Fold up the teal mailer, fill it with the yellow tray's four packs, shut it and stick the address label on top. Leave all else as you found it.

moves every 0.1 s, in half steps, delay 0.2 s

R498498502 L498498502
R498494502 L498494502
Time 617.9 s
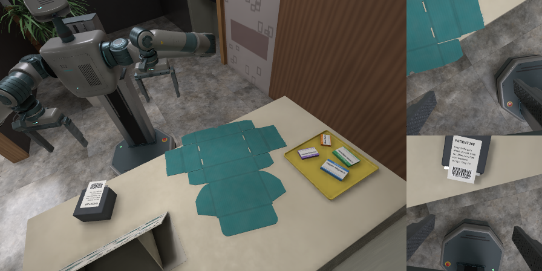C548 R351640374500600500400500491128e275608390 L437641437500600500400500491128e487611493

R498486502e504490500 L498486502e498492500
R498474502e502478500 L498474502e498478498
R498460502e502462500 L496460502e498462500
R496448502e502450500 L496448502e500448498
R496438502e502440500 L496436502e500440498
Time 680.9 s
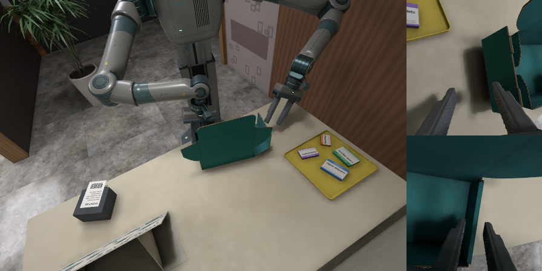C548 R472674395481597487405479479030e399600407 L558679420458584465415450482060e633597510

hold
hold
L496496502
hold
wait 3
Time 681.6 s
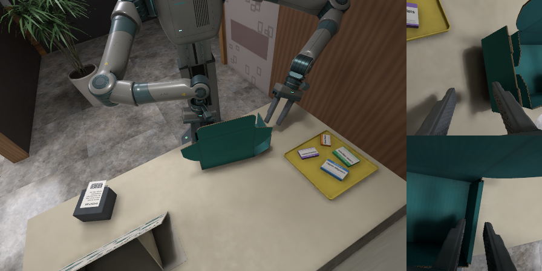C548 R472674395481597487405479479030e399600407 L557679420458584465415450482060e633597510

R498514502500500500470
R496528502 L492502501500500502500
R496540502 L470524496497500514500
R496538500 L445546490494500526500
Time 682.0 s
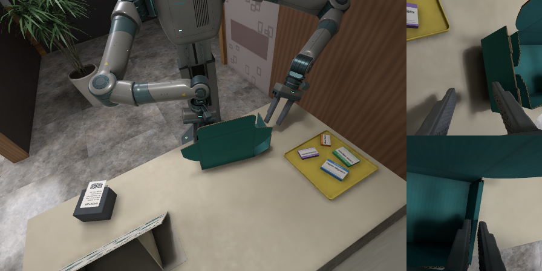C548 R472676396481597487405479479000e400601407 L557679420458584465415450482060e633597510

R498530502 L427544485493498537500
R498528502 L421524484491498539500
L421500482494498528500e480534479
L423484481
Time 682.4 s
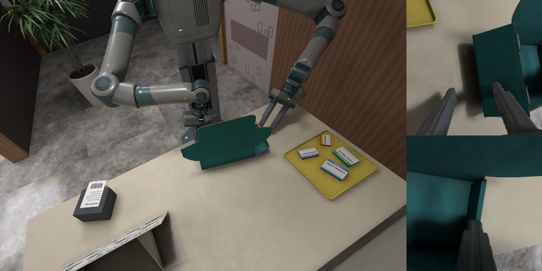C548 R472679396481597487405478479000e400603408 L547685418444574462425435484060e629604509

L423476481
L421474482500502498500
L425478485503502488500
L433484487504500478500
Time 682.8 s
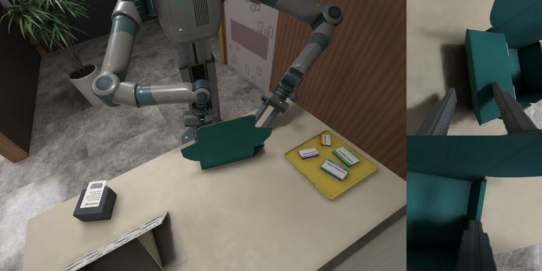C548 R472679395480597487405478479000e401603408 L536683416440569460430430485060e627607505

L455490489505500480500
L477494492
hold
hold
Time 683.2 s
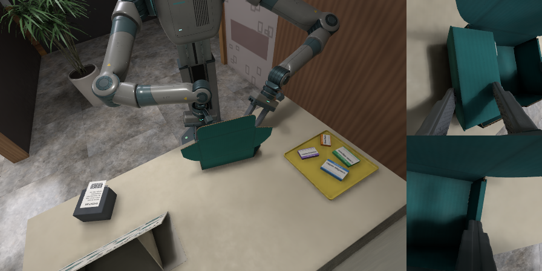C548 R472679395480597487405478479000e401603408 L526681414447576462423438483060e622612496

hold
L494502498503500488472
L492506499506500474500
L490512497507500461500
